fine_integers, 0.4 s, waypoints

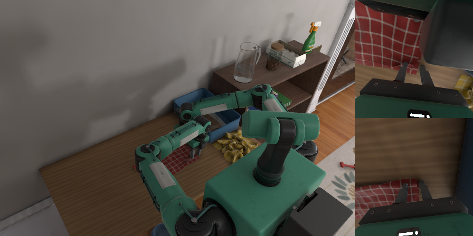R 644 -193 14, 1 7 -100, 1 -100 -7, 32. L 528 -185 14, 0 8 -100, 0 -100 -8, 35. Base. Camera -177 554 1158, 57 -49 -66, -62 -78 4
64353,-19317,1378,-30722,-128,-110,3249,52801,-18524,1435,-30592,69,-34,3474,0,0,0

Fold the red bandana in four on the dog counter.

64359,-19297,972,-30656,-128,-114,2561,52862,-18133,1099,-30581,70,-21,2604,-5,-9,0
